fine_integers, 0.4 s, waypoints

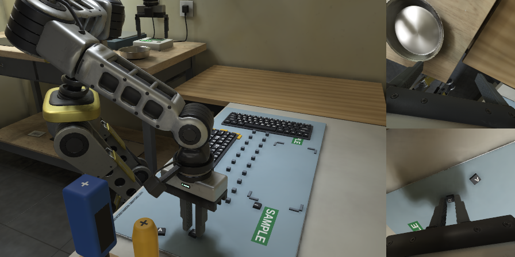R 144 -631 30, 0 0 -100, -62 79 0, 18. L 279 316 236, 0 0 -100, 87 -50 0, 110. Base. Camera -3 -1070 452, 29 86 -43, 95 -32 0
14392,-63128,3036,-10231,29680,0,1800,27857,31617,23573,-27157,-15762,31,11000,0,0,0

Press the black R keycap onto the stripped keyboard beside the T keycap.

14392,-63128,2036,-10456,29660,81,1800,27771,31554,23557,-27295,-15547,-2,11000,-4,-1,-1
